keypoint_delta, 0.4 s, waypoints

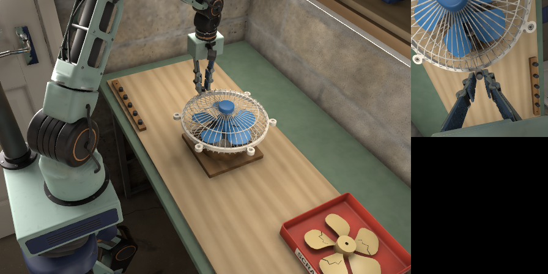R 29 744 996, 0 100 1, -88 0 -47, 20. Base. Camera 913, 4 70 71, 100 -5 0

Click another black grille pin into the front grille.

R500490500509501505491501495 B500500500
